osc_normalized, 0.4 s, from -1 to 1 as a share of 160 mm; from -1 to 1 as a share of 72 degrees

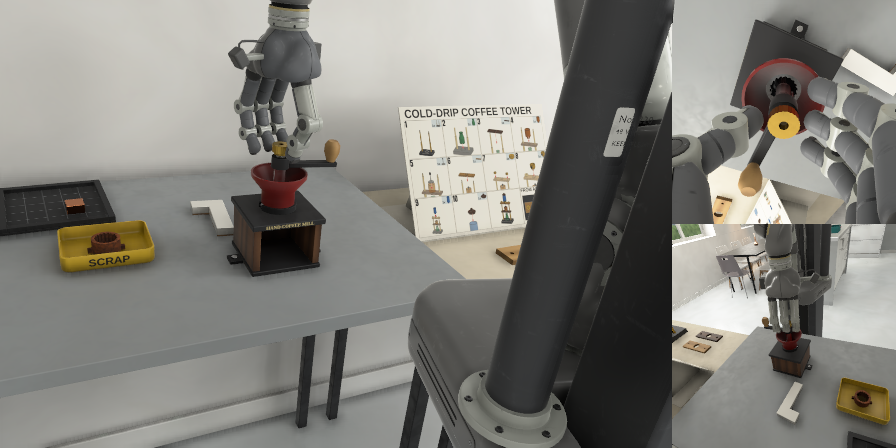R 483 299 204, 0 0 -100, 83 55 1, 36, tips 0 -31 176, 30 28 178, 0 28 178, -30 28 178. Camera -400 409 491, 88 -21 -43, -19 -98 9

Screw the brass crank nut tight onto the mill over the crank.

[0.003, 0.002, -0.001, 0.000, -0.001, 0.591, 0.54, 0.000, 0.000, 0.000, 0.000, 0.000, 0.000, 0.000, 0.000, 0.000, 0.000, 0.000, 0.000]
